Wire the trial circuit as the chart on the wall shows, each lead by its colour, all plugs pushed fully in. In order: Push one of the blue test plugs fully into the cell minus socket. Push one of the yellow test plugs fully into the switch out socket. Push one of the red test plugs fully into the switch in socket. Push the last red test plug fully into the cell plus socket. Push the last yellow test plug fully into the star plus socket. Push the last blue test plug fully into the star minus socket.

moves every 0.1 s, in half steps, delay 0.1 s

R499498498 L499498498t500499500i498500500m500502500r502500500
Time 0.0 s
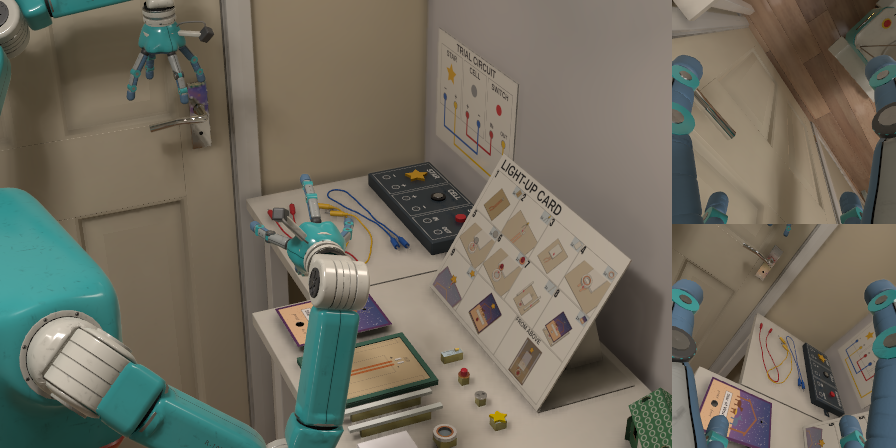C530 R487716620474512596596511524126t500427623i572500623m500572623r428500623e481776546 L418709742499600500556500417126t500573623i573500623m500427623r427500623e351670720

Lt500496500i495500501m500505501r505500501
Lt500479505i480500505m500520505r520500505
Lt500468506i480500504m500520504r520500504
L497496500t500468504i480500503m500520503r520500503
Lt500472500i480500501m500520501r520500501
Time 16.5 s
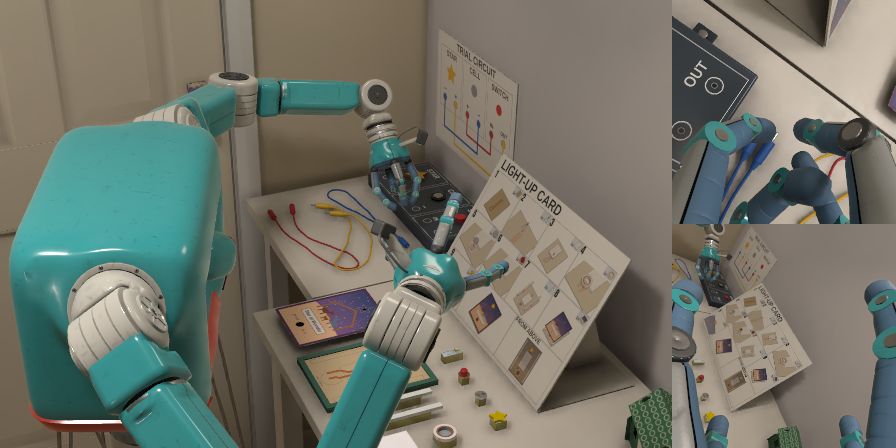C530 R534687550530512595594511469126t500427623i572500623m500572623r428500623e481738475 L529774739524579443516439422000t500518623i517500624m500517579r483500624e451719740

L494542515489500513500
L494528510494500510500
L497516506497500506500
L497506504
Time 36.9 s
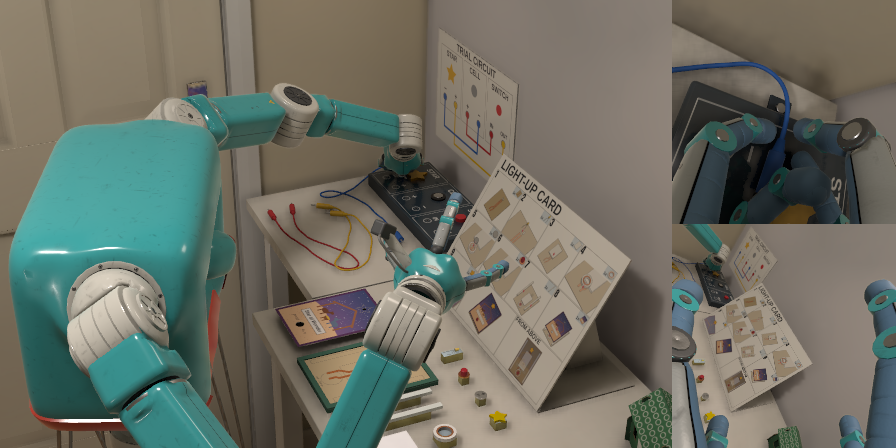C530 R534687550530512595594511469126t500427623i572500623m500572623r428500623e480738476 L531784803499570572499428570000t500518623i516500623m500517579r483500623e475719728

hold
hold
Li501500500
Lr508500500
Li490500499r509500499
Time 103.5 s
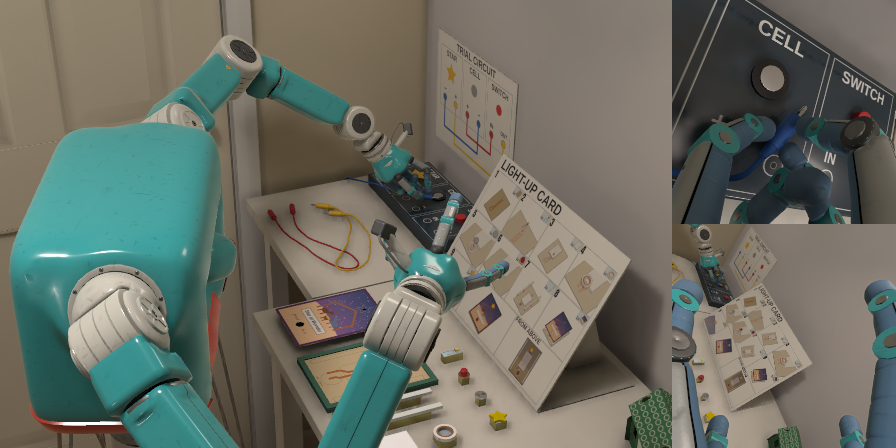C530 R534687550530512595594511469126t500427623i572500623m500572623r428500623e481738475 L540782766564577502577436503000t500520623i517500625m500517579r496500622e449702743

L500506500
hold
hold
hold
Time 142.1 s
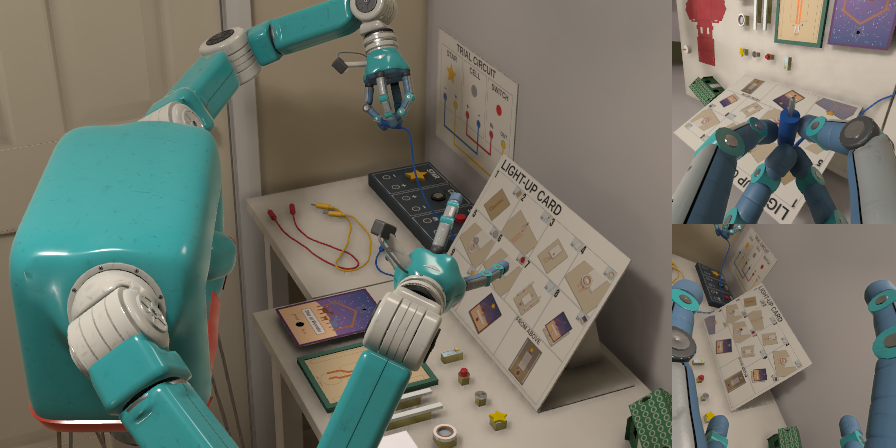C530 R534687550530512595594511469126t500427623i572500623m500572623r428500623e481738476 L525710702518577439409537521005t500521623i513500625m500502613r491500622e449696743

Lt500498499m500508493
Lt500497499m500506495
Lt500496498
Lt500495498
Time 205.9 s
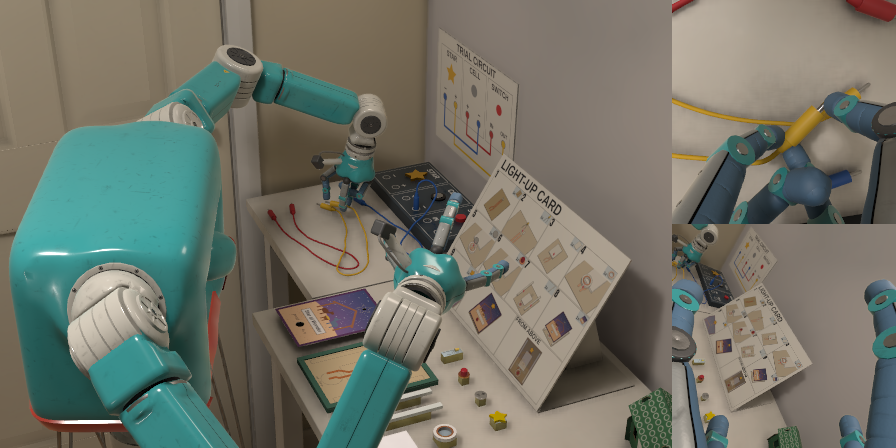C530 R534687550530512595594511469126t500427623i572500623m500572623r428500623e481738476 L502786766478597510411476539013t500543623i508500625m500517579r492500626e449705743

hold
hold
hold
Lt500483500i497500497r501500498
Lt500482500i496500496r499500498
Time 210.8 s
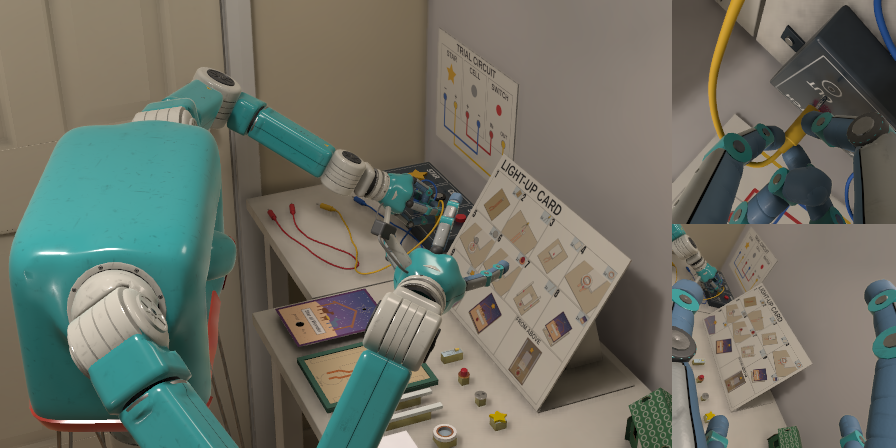C530 R534687550530512595594511469126t500427623i572500623m500572623r428500623e481738476 L547774737586547520455588488000t500525623i508500625m500517579r492500624e438718743

L498510501
L500504500499500498500
hold
L497500499
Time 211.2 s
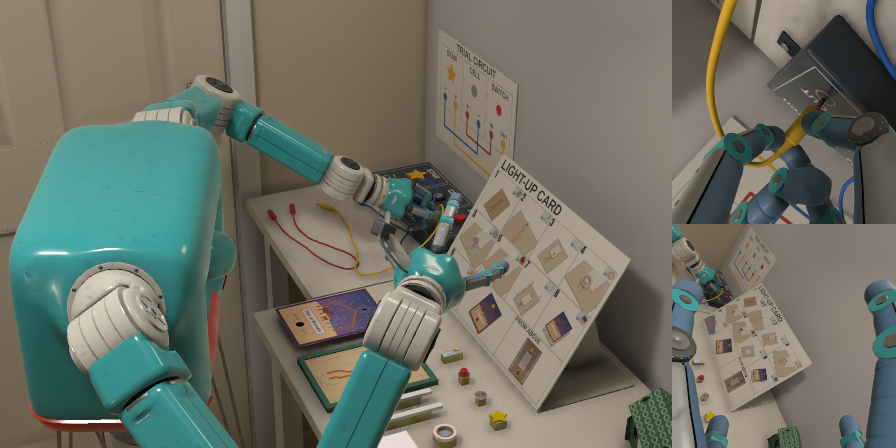C530 R534687550530512595594511469126t500427623i572500623m500572623r428500623e481738476 L546776737587545520456589487000t500525623i508500625m500517579r492500624e437720743

hold
hold
L498502501
L498508501
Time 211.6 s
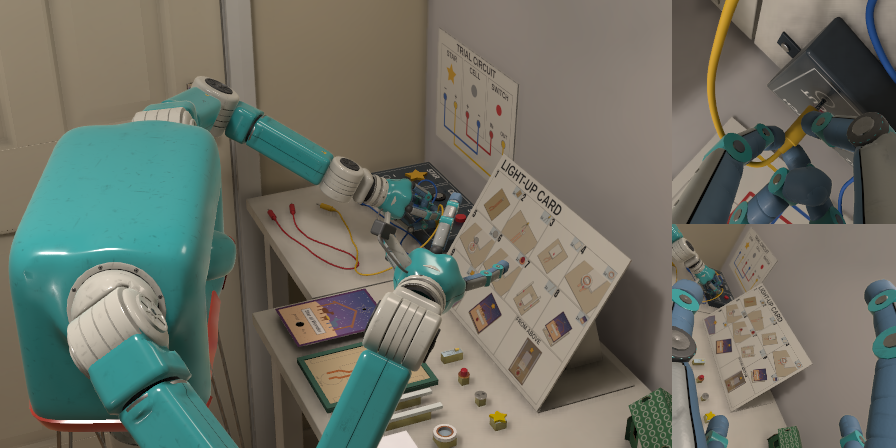C530 R534687550530512595594511469126t500427623i572500623m500572623r428500623e481738476 L546776737587545520456589487000t500525623i508500625m500517579r492500624e437720743

L498512501i497500498r502500498
L497512499i496500497r503500497
Lr504500496
L497506499i495500496r507500495
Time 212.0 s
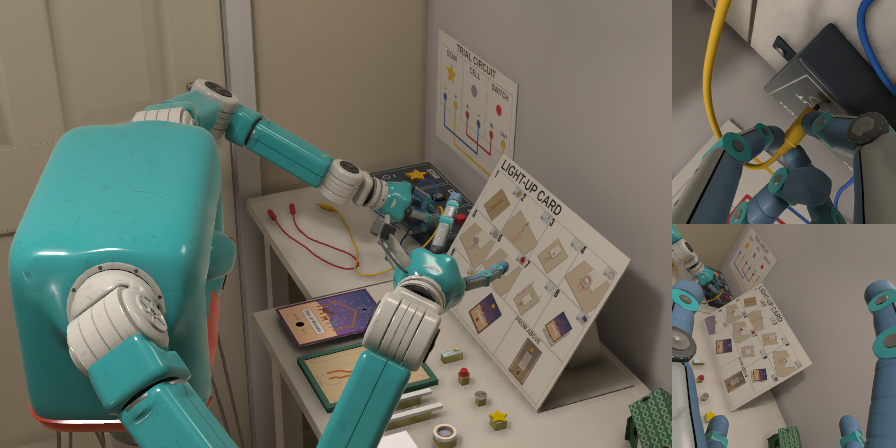C530 R534687550530512595594511469126t500427623i572500623m500572623r428500623e481738476 L546778737587545520457589488000t500525623i508500624m500517579r491500624e437722742

Li493500495r509500495
Lt500499499i492500495r510500496
hold
L500504500
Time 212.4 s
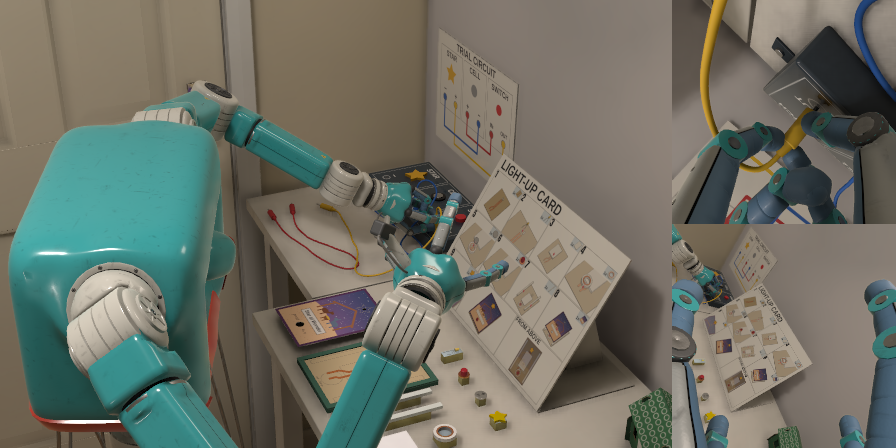C530 R534687550530512595594511469126t500427623i572500623m500572623r428500623e481738476 L546778737587545520457589488000t500524623i509500623m500517579r492500623e437722742

L500508500
L502514499
L500520500t500501501i497500500r501500500
L500526500i495500500
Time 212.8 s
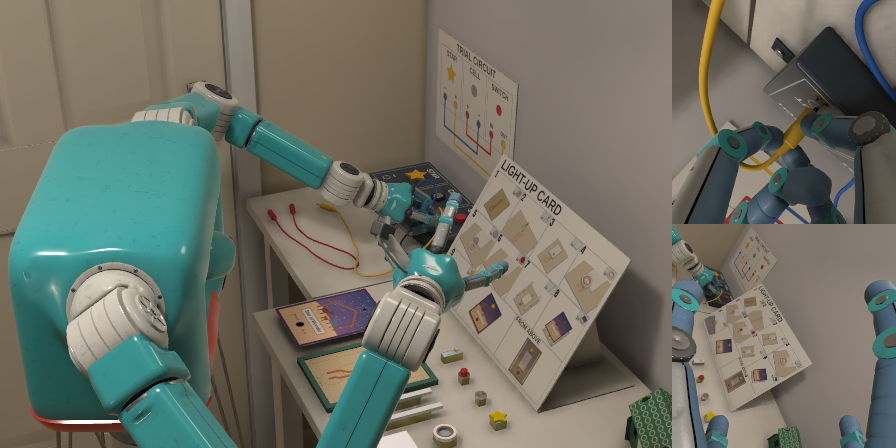C530 R534687550530512595594511469126t500427623i572500623m500572623r428500623e481738476 L546778737587545520457589488000t500524622i509500623m500517579r493500623e437723742

L498528501i492500499
L499520498t500500501r505500499
L500510500t500506503i488500496r510500497
L503500501t500512504i485500493r514500494
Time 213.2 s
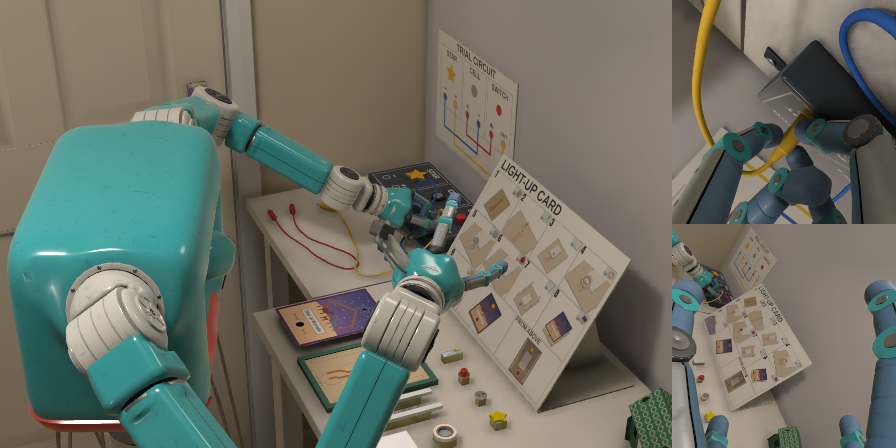C530 R534687550530512595594511469126t500427623i572500623m500572623r428500623e481738476 L546781737587545520456589488000t500518621i510500626m500517579r489500625e437725741

L503490501t500517503i486500492r517500491
L503484501
L502484499
L497494499t500496499i498500498
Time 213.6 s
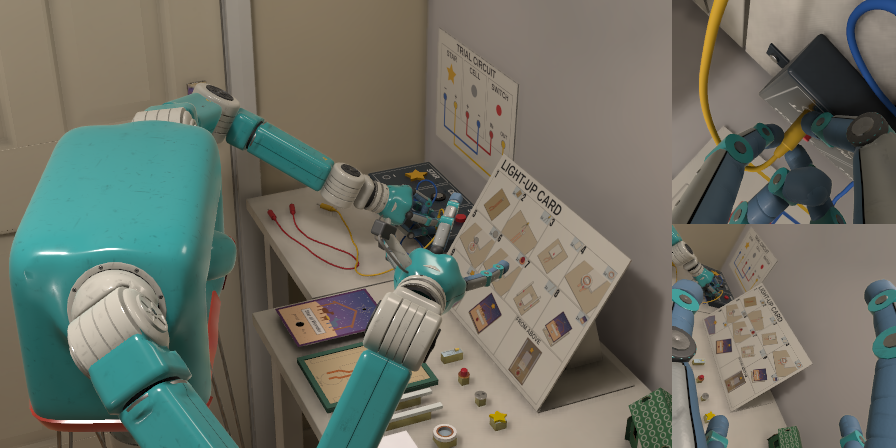C530 R534687550530512595594511469126t500427623i572500623m500572623r428500623e481738476 L547779737587546520456589487000t500530624i508500625m500517579r492500624e437722742

Lt500489498i499500498
Lt500483495i500500498
Lt500489497i497500497
Lt500491496i500500498r494500500
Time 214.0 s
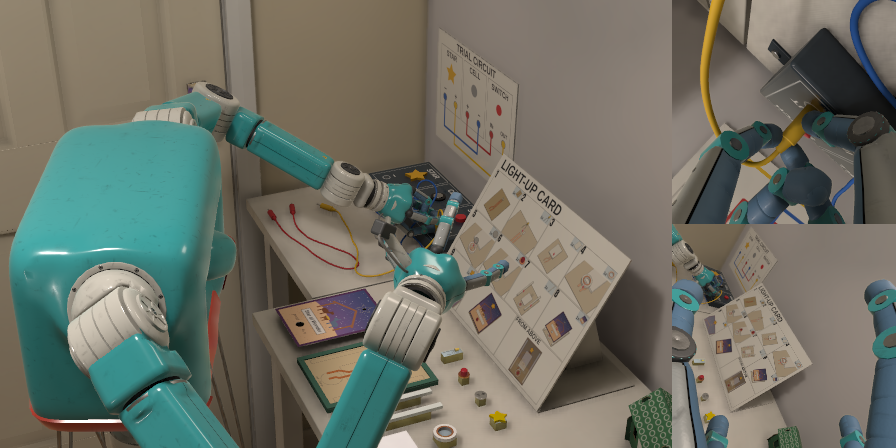C530 R534687550530512595594511469126t500427623i572500623m500572623r428500623e481738476 L546779737587546520456589487000t500521622i511500625m500517579r494500624e437722742

Lt500496498i500500498r492500500
Lt500501500i501500500r492500501
Lt500509503r491500501
Lt500516504i501500502r497500501
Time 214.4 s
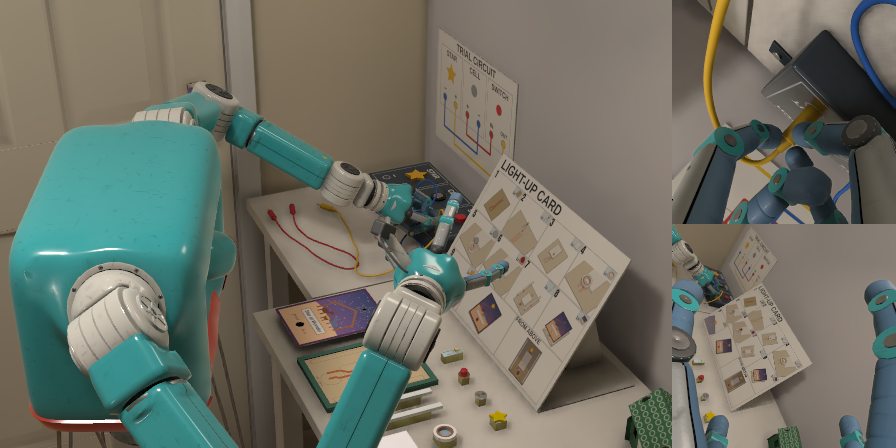C530 R534687550530512595594511469126t500427623i572500623m500572623r428500623e481738476 L546778737587546520456589487000t500518621i512500623m500517579r487500624e437723742

Lt500511503r501500500
Lt500502501i501500500r502500500
Lt500496500r501500499
Lt500495499i502500499
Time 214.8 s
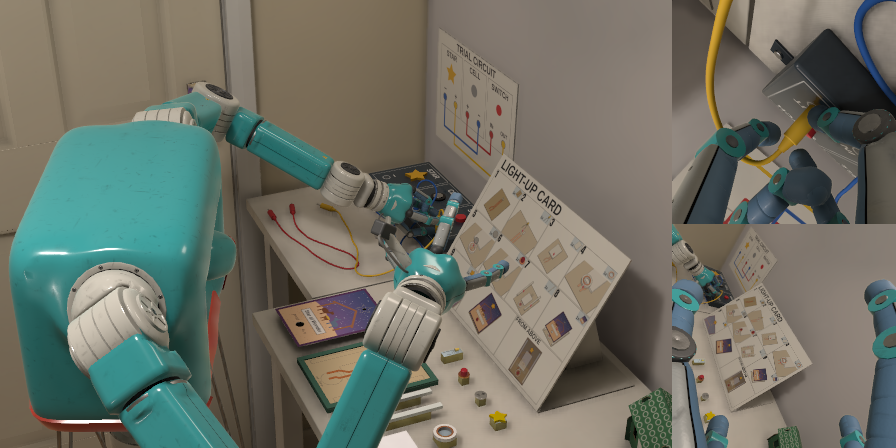C530 R534687550530512595594511469126t500427623i572500623m500572623r428500623e481738476 L547778737587545520456589487000t500529624i513500624m500517579r486500624e437723742

Li502500499r499500499
hold
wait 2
L495490498
L490484499
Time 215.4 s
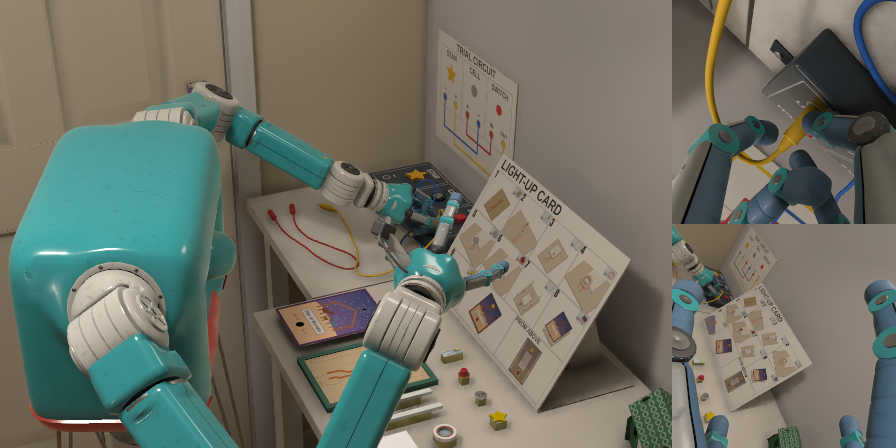C530 R534687550530512595594511469126t500427623i572500623m500572623r428500623e481738476 L546778737587546520456589487000t500525623i515500623m500517579r485500623e437722742

L483474498500502500500
L478468496499506503500
L470466496499514503500
L467466498498520505500
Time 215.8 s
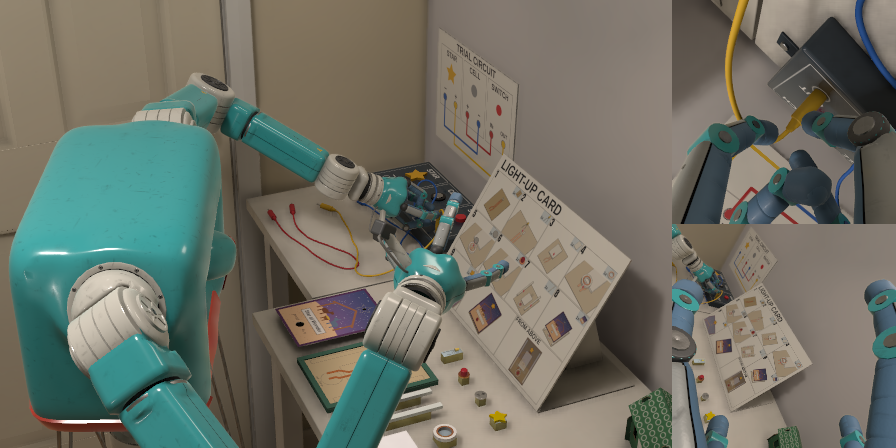C530 R534687550530512595594511469126t500427623i572500623m500572623r428500623e481738476 L543773736587547517455588488000t500525623i515500623m500517579r485500623e433714744

L466472500497528506500
L468476499496534509500
L468480499496536509500
L469480501496536509500
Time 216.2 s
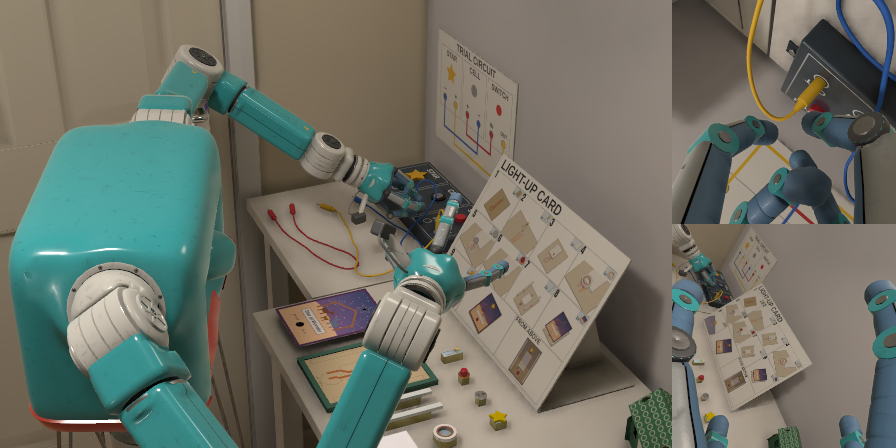C530 R534687550530512595594511469126t500427623i572500623m500572623r428500623e481738476 L536768735585552497448585497000t500525623i515500623m500517579r485500623e429701745

L469482501496536509500
L470480498496538509500
L470480498498538508500
L470480500499536510500e499482498
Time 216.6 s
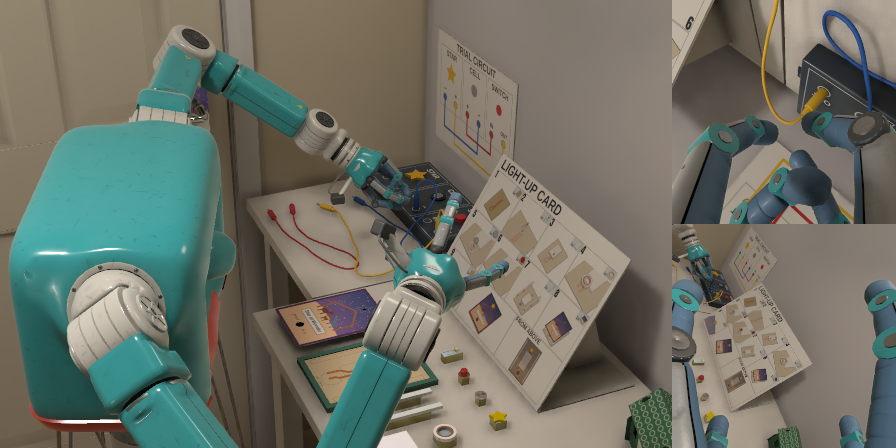C530 R534687550530512595594511469126t500427623i572500623m500572623r428500623e481738476 L529765735577557473443582510000t500525623i515500623m500517579r485500623e427694745

L466482500497536511500e499486498
L462486502498536513500e504486498
L453494510502534512500e505480497
L443502517509532516500
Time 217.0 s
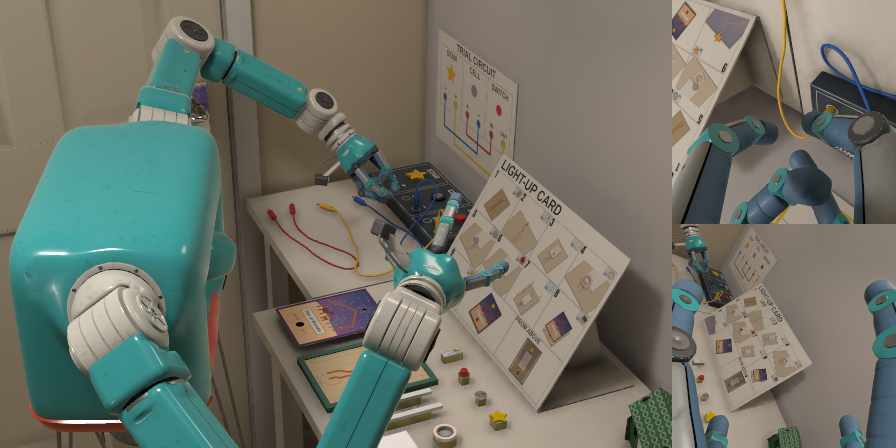C530 R534687550530512595594511469126t500427623i572500623m500572623r428500623e481738476 L521762735562563454441577524000t500525623i515500623m500517579r485500623e428690745

L429510525514528517500
L421516531518526520500
L416520534520526521500
L414522535520524521500
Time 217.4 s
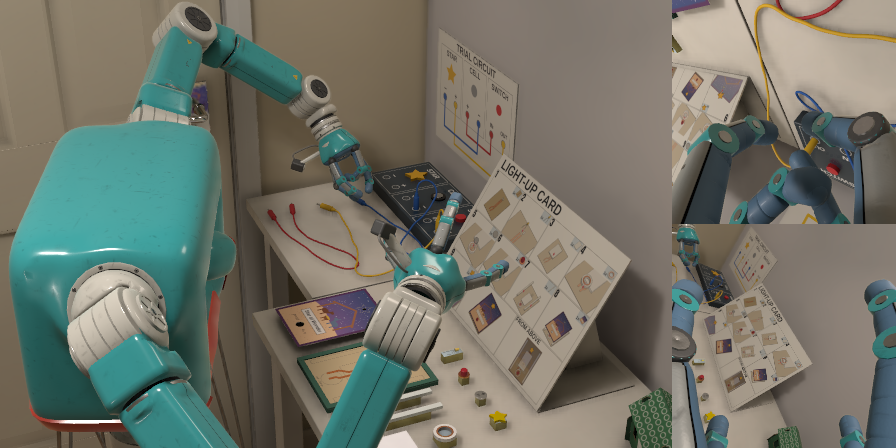C530 R534687550530512595594511469126t500427623i572500623m500572623r428500623e481738476 L506765740543575450438565545000t500525623i515500623m500517579r485500623e430680742

L414522535520524521500
L421522534521526518500
L430524534522526515500
L439524535521528514500
